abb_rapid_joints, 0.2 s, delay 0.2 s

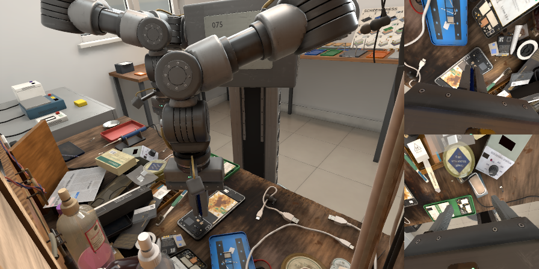R joints 108 19 -108 135 -70 4 48, 370 -140 92, 0 0 -100, -41 -91 0, 88. L joints 98 -2 -113 70 -70 16 -2, 577 26 43, 0 0 -100, 25 -97 0, 8. Torso joints 624. Base. Camera 912 215 425, -80 -39 -47, -38 92 -11
T_ROB_R: MoveAbsJ [108.3,19.1,-107.8,135.4,-69.6,4.1,48.4], vmax, fine, tool0;
T_ROB_R: g_MoveTo 88.1;
T_ROB_L: MoveAbsJ [98.2,-2.5,-113.0,69.6,-70.5,15.6,-2.3], vmax, fine, tool0;
T_ROB_L: g_MoveTo 8.3;
Set_torso [624.1];
Set_base [0.0,0.0,0.0];

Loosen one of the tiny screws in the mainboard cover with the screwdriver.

T_ROB_R: MoveAbsJ [108.4,19.1,-107.8,135.5,-69.6,4.1,48.5], vmax, fine, tool0;
T_ROB_L: MoveAbsJ [98.3,-2.7,-112.9,69.5,-71.1,15.4,-0.7], vmax, fine, tool0;
T_ROB_L: g_MoveTo 0.2;
